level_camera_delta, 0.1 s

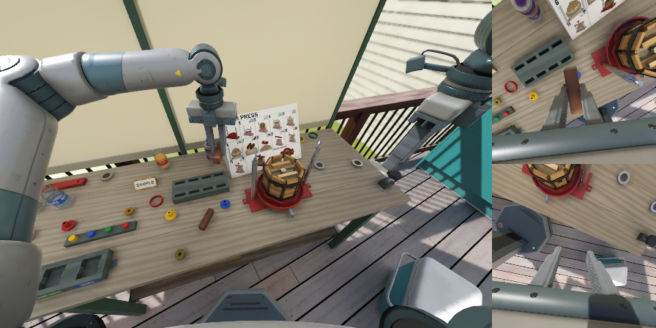R 373 288 288, 0 100 0, 86 0 51, 49. L -93 371 417, 0 100 -1, 100 0 -9, 23. Base. Head -1 46. Camera 663, 0 72 69, 100 0 0

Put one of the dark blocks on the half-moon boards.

R500500500 L562461542501476499490
